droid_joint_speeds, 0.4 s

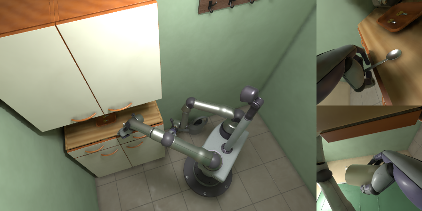R joints -12 90 97 -92 -93 132, 377 191 834, -57 45 69, 36 89 -28, 64, tips 17 13 137, 26 94 138, 5 93 138, -15 88 134. L joints 7 49 52 126 -56 -116, 681 385 891, 0 0 -100, -60 -80 0, 3, tips 17 -33 113, 25 -69 115, 6 -36 98, -11 -30 87. Camera 32 741 2414, 33 -41 -85, -82 -58 -4

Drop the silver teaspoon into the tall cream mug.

[0.00, 0.00, 0.00, 0.00, 0.00, 0.00, 0.54, 0.000, 0.000, 0.000, 0.000, 0.000, 0.000, 0.000, 0.000, 0.000, 0.000, 0.000, 0.000, -0.05, -0.07, -0.15, 0.10, -0.17, -0.17, 0.97, 0.000, 0.000, 0.000, 0.000, 0.000, 0.000, 0.000, 0.000, 0.000, 0.000, 0.000, 0.000]
